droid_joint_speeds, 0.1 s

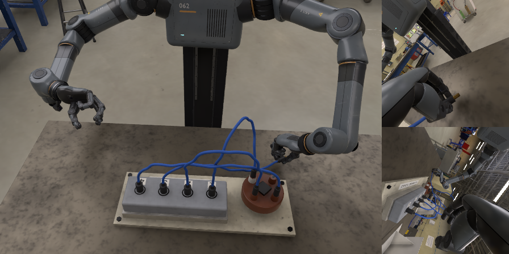R joints 1 66 -10 92 -24 57 3, 572 -299 228, 89 43 -17, -42 90 10, 38, tips 17 20 124, 26 74 125, 6 74 125, -13 40 67. L joints 80 69 -122 71 -27 77 26, 482 307 34, 3 -14 -99, 76 65 -7, 9, tips 16 -33 123, 25 -59 125, 6 -58 124, -13 -41 57. Torso joints 644. Base. Camera 1186 77 856, -70 -8 -71, -11 99 0

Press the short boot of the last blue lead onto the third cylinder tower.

[0.01, 0.00, -0.01, -0.01, 0.00, 0.00, 0.01, 0.61, 0.000, 0.000, 0.000, 0.000, 0.000, 0.000, 0.000, 0.000, 0.000, 0.000, 0.000, 0.000, 0.07, 0.44, 0.18, 0.34, 0.09, -0.05, -0.07, 1.00, 0.000, 0.000, 0.000, 0.000, 0.000, 0.000, 0.000, 0.000, 0.000, -0.001, -0.015, -0.013, -0.001, 0.000, 0.000, 0.00]
